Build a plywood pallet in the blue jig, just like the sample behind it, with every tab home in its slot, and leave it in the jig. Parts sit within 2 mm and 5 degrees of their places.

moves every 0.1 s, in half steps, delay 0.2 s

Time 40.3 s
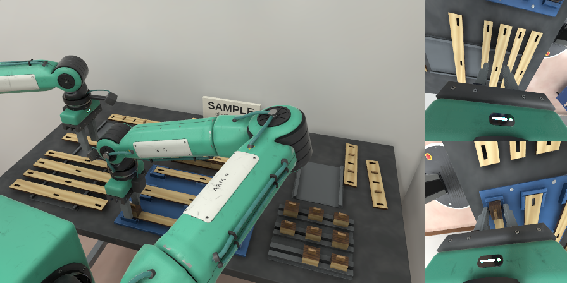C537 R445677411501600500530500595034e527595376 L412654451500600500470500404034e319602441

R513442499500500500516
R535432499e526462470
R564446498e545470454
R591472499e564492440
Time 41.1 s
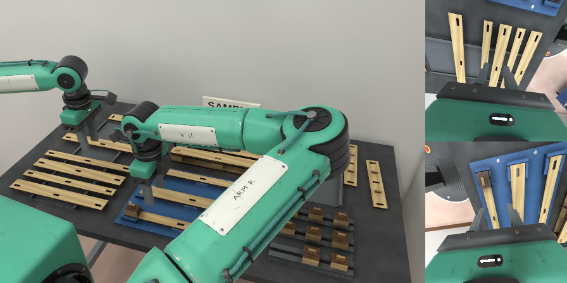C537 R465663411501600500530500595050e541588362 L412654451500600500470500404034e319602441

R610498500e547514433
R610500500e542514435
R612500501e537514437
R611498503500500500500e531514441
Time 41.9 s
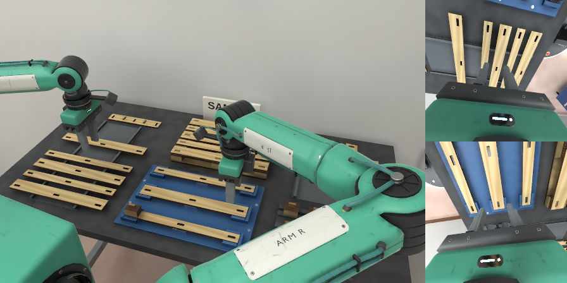C537 R514663412500600500530500595050e561594332 L412654451500600500470500404034e319602441

R605502503e510510470
R599512502e508516480
R575524501e506518492
R543536501e503514499
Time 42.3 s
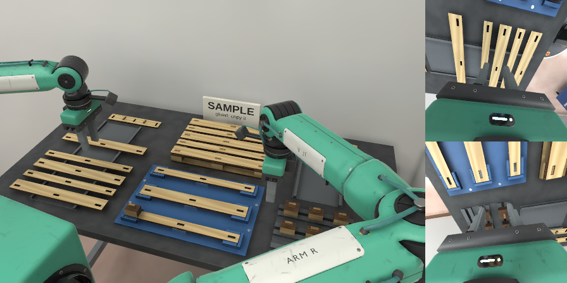C537 R538663413500600500530500595050e564596323 L412654451500600500470500404034e319602441

R515532500e501514503
R503514499e500508506
hold
R496498498502500501500
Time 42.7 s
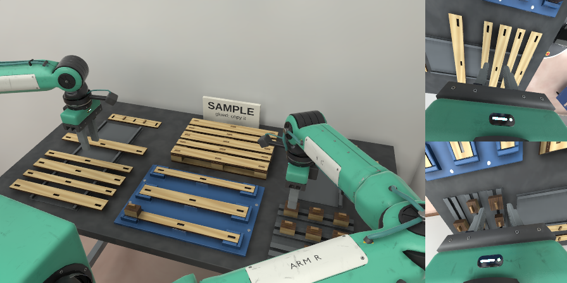C537 R549670413501600500530500595050e565599322 L412654451500600500470500404034e319602441

hold
R498498499500500500500
hold
hold
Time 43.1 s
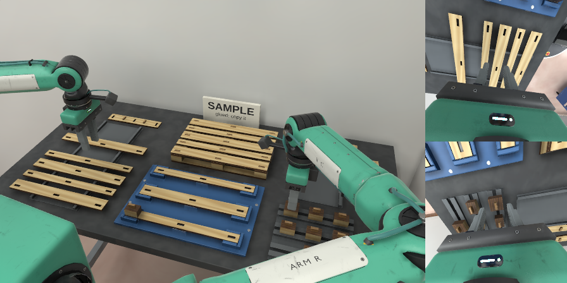C537 R549670413500600501530499595050e565599321 L412654451500600500470500404034e319602441

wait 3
R496498498
hold
hold
R498498499
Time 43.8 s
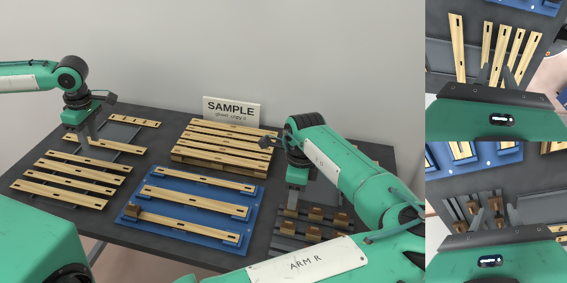C537 R549670413501600500530499595050e565599321 L412654451500600500470500404034e319602441

hold
R498502499
R499526497
R499550497
R500542500
R500518500
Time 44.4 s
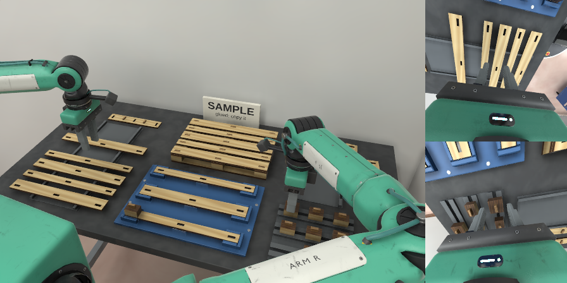C537 R549674413501600500530500595050e565600322 L412654451500600500470500404034e319602441

R498502499
hold
R499498497500500500460
R499498497500500500460
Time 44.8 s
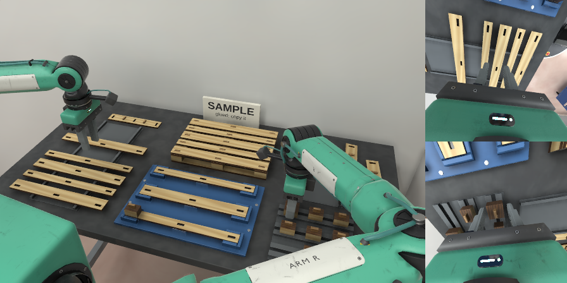C537 R549679413501600500530499595050e565603323 L412654451500600500470500404034e319602441

R499498497500500500460
hold
R498494499
R498474499
R494452500
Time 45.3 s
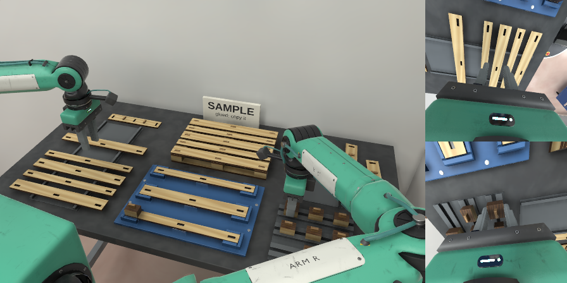C537 R549679413501600500530500595035e565603323 L412654451500600500470500404034e319602441

R475438503
R449438507e491468516
R421458513
R400484517
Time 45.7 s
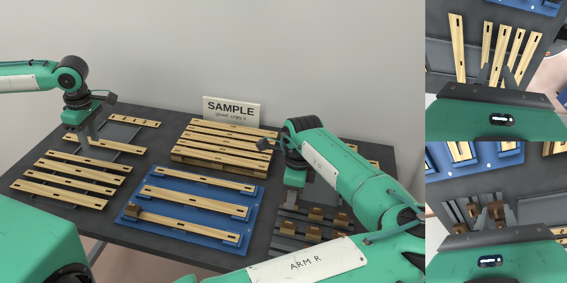C537 R547670413500600500530499595035e565600322 L412654451500600500470500404034e319602441

R391498517
R391498517
R391498517e471492564
R391498517e465488568
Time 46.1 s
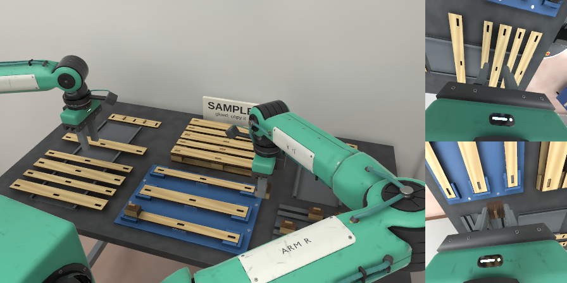C537 R527665417501600500530500595035e561596331 L412654451500600500470500404034e319602441

R391498517e459488572
R391498517
R391498517
R393498518
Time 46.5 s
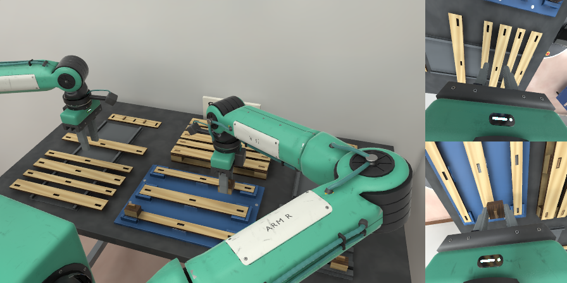C537 R503665422501600500530500595035e554593345 L412654451500600500470500404034e319602441

R393498518
R391498517
R391498517e430496570
R395502517e427494565
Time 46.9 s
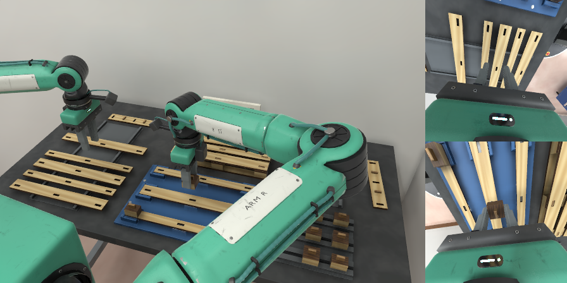C537 R480665426500600500530500595035e544592360 L412654451500600500470500404034e319602441

R410514514e436506556
R428528511
R459536505
R487536501
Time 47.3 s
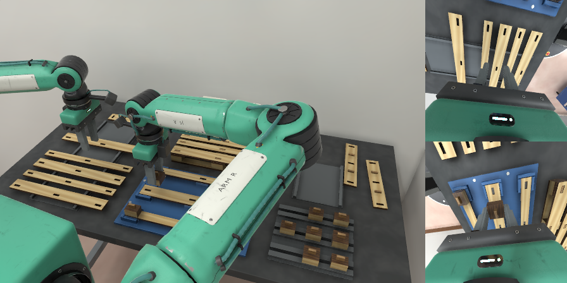C537 R457667430501600500530500595035e529591374 L411654451500600500470500404034e319602441

R499522497
hold
hold
hold
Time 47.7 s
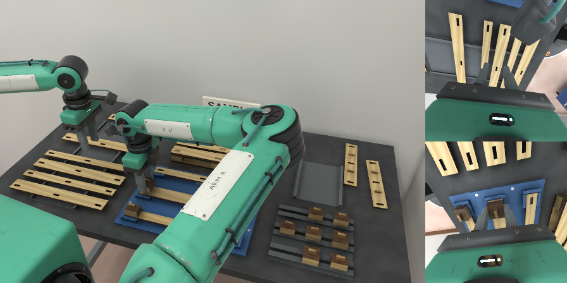C537 R451674432500600500530500595035e525596378 L412654451500600500470500404034e319602441

hold
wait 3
R503498497
hold
hold
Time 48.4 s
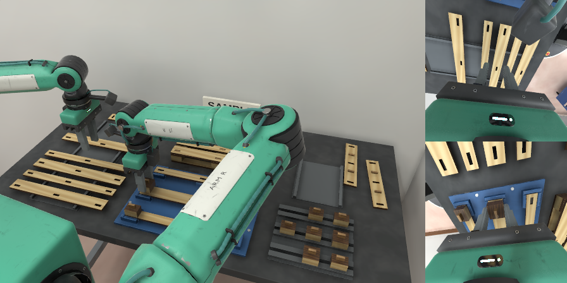C537 R451674431500600501530500595035e525596378 L412654451500600500470500404034e319602441

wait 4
R501500498
R501502498
R501504498501500498500
R501504498
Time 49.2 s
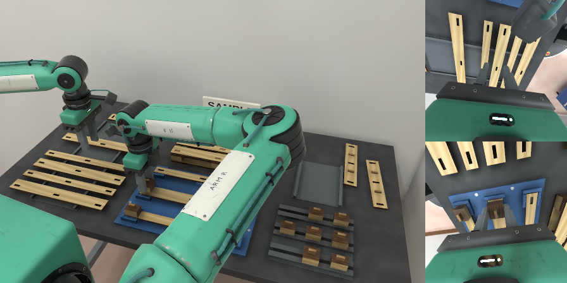C537 R452674432500600501530500595035e525596378 L412654451500600500470500404034e319602441

R502502496
R502504496
R501508498
R501510498
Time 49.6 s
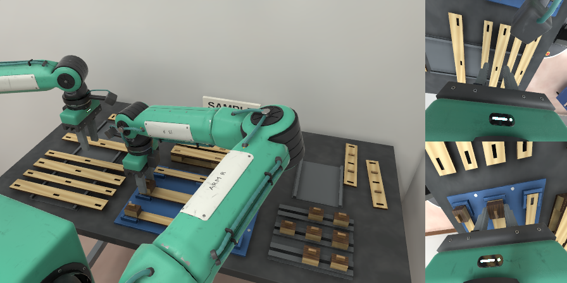C537 R452675431501600501530499595035e525596378 L411654451500600500470500404034e319602441

hold
hold
R502504496500500500510
hold
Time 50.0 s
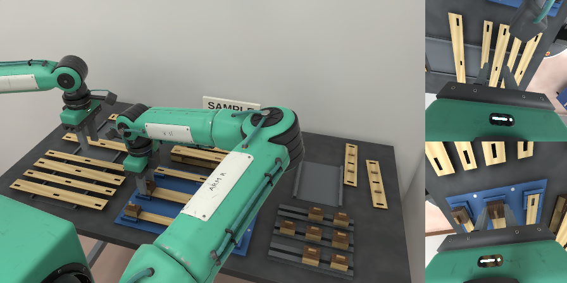C537 R452676432501600501530499595035e525597378 L412654451500600500470500404034e319602441

hold
R501498498
R501484498
R501464498
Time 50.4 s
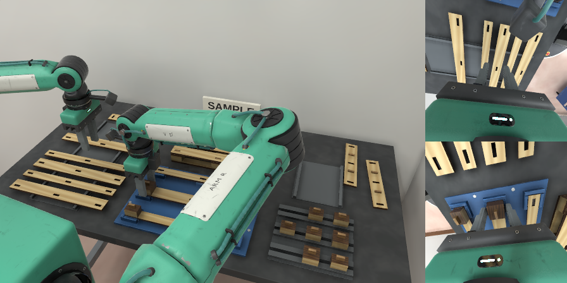C537 R452677432501600501530499595045e525597378 L412654451500600500470500404034e319602441

R511444494500500500494
R530432486
R555444477
R580470468
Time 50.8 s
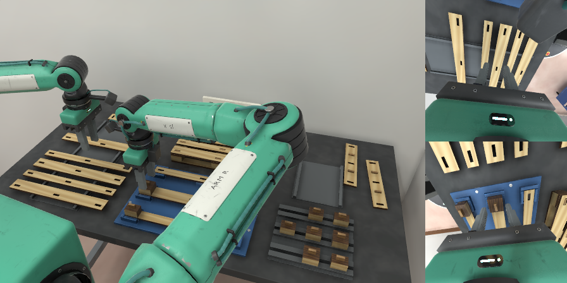C537 R453668431501600501530499595039e526594377 L411654451500600500470500404034e319602441

R598492463e567496437
R602498462e568498431
R600498462e565502427
R601498460
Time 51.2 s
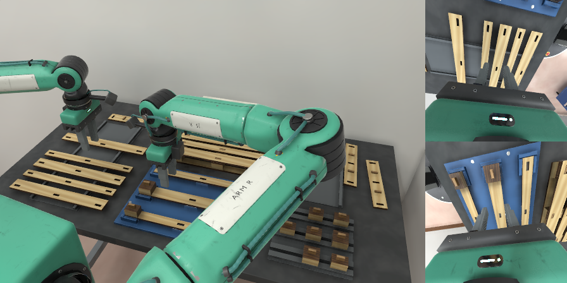C537 R471663424501600501530499595039e538590365 L412654451500600500470500404034e319602441

R600498462
R600498462
R600500462
R600498462e539508423
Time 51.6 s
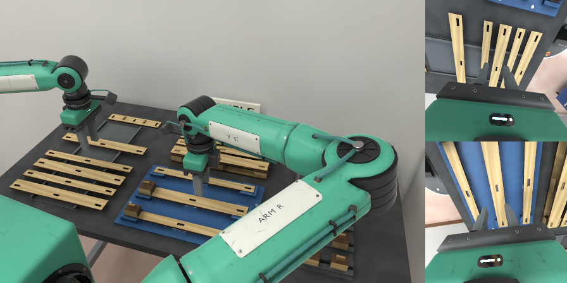C537 R493663416500600501530499595039e552591348 L412654451500600500470500404034e319602441

R600498462e535508421
R598498463e529510425
R600500462e526516426
R600498463e521512429
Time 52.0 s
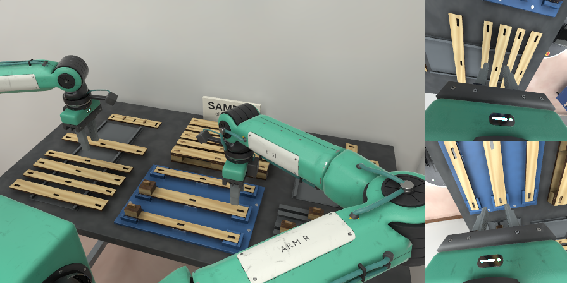C537 R516663408500600501530499595039e561593330 L412654451500600500470500404034e319602441

R595504464
R587512467
R565524475
R536536487
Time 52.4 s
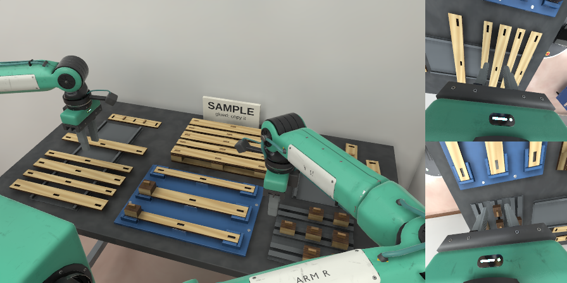C537 R537664400501600501530499595039e566596313 L412654451500600500470500404034e319602441

R513532495
R502514496
hold
hold
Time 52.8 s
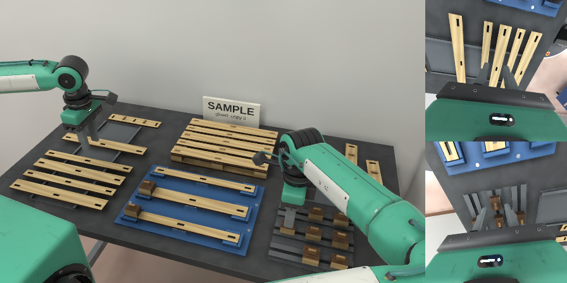C537 R545670397501600500530499595039e568600308 L412654451500600500470500404034e319602441

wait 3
R498498499
R496498500
hold
hold
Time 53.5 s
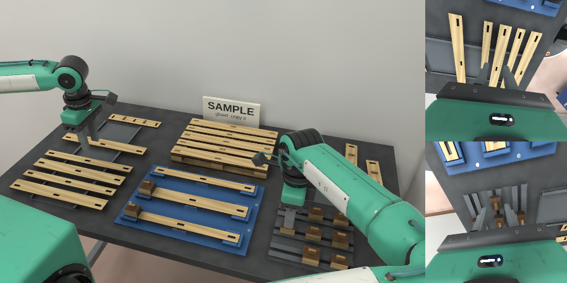C537 R544670397501600500530499595039e568600307 L412654451500600500470500404034e319602441

R498498499
hold
R498502499
R499526497
R499548497
R501540498
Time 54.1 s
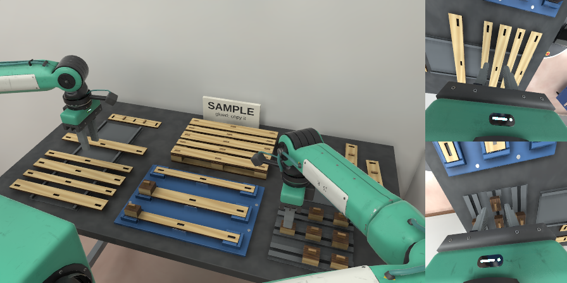C537 R544671398501600500530499595039e568600308 L412654451500600500470500404034e319602441

R500518500
R498504499
hold
hold
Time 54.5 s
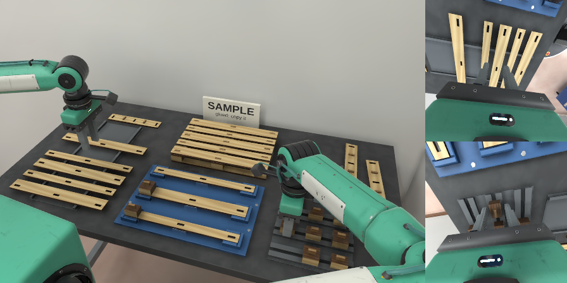C537 R544679397501600500530499595039e568603309 L412654451500600500470500404034e319602441

R498498499500500500461
hold
hold
hold
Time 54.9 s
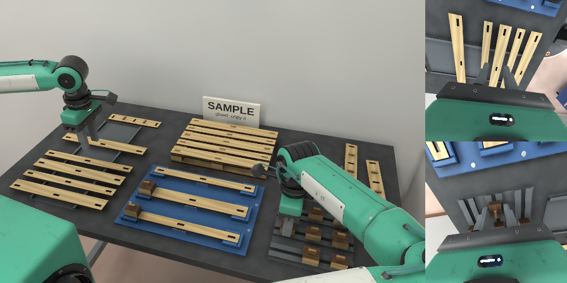C537 R544679397501600500530499595025e568603309 L412654451500600500470500404034e319602441

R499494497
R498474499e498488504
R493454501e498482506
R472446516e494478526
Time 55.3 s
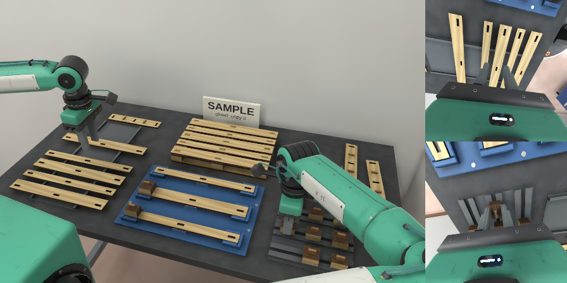C537 R544678397501600500530499595024e568603309 L412654451500600500470500404034e319602441

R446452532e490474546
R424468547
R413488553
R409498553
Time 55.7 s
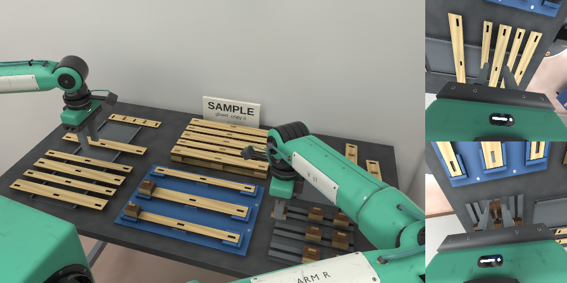C537 R536668403501600501530499595025e567598313 L412654451500600500470500404034e319602441

R408498555
R410498556e462488590
R410498556
R408498555
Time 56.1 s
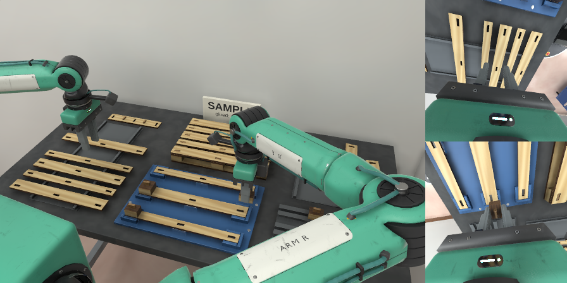C537 R517667415501600500530500595024e561596332 L412654451500600500470500404034e319602441

R408498555
R410498556
R410498556e438498581
R411498554e433498578
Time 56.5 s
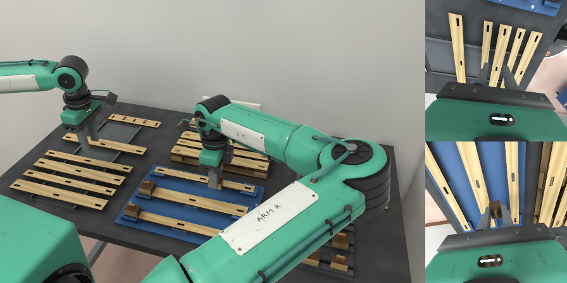C537 R497667428501600500530500595024e551594351 L412654451500600500470500404034e319602441

R408498555e430504575
R411500554e427508571
R411500554
R417506550
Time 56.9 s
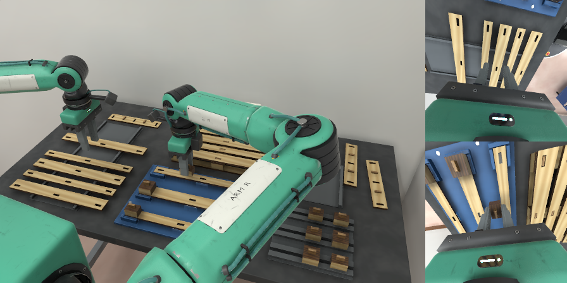C537 R477667440501600500530500595024e537594368 L412654451500600500470500404034e319602441

R425514545
R451524529
R478532512
R497522501
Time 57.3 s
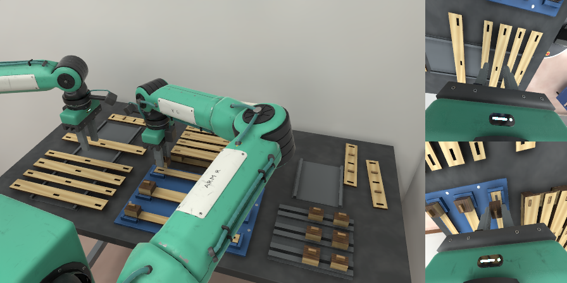C537 R460670451501600500530500595024e521597381 L411654451500600500470500404034e319602441

hold
hold
hold
hold
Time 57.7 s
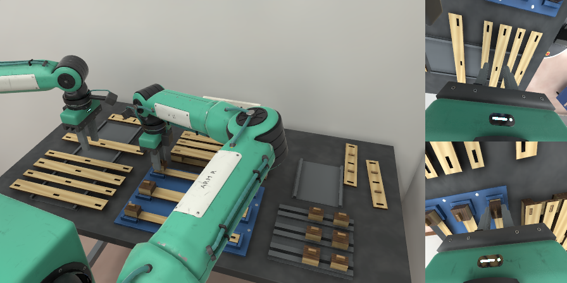C537 R458674452501600501530499595024e519600383 L412654451500600500470500404034e319602441

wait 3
R502498496
R504500495
hold
hold
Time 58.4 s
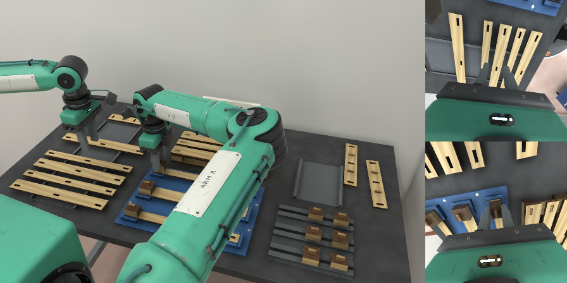C537 R458674452501600501530499595024e519600383 L411654451500600500470500404034e319602441

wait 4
R501498498
R501500498
hold
R501502498
R501504498
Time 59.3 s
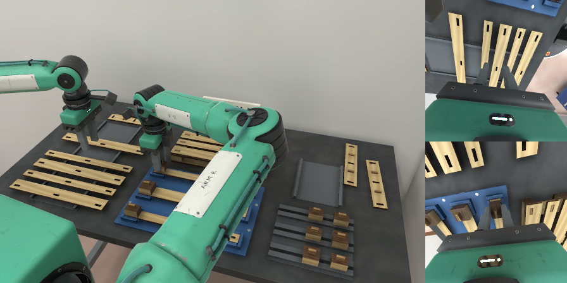C537 R459674452501600501530499595024e519600383 L412654451500600500470500404034e319602441

R501504498
R501506498
R501510498
hold
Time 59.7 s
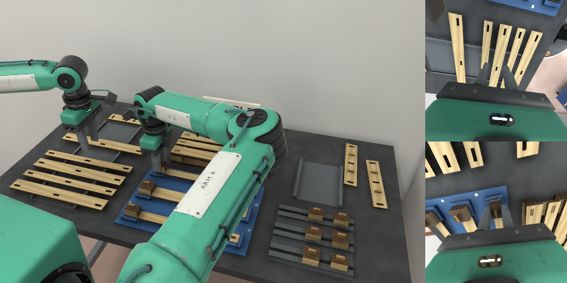C537 R459675452501600501530499595024e519600383 L412654451500600500470500404034e319602441

R501508498
hold
hold
R501502498500500500510
hold
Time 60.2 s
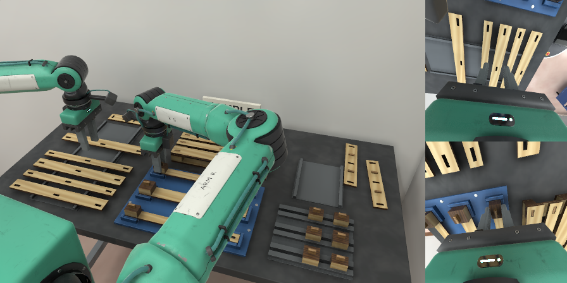C537 R459676452501600501530499595024e519601383 L412654451500600500470500404034e319602441

hold
hold
R500482496
R502460496
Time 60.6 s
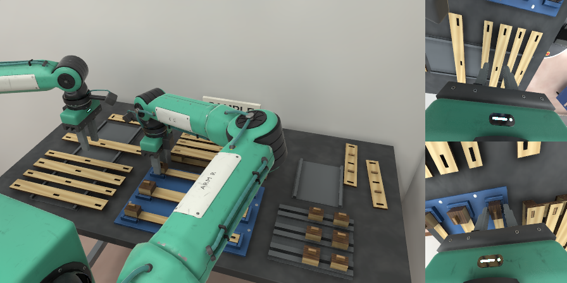C537 R459677453501600500530499595034e518601383 L412654451500600500470500404034e319602441

R513442490500500500505
R533432479
R558444465
R581472451e567480448
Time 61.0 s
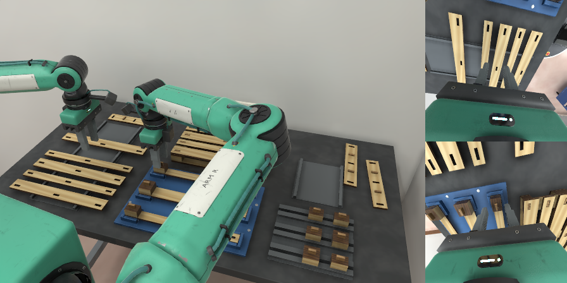C537 R460668451501600501530499595039e520598382 L411654451500600500470500404034e319602441

R595494442e575490438
R598498441e576498432
R598498441e570498430
R596500440
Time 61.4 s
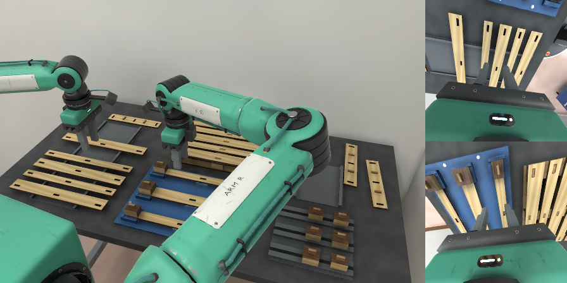C537 R478663441501600501530499595039e534592370 L412654451500600500470500404034e319602441

R596498440
R596498440
R598498441500500500500
R598498441
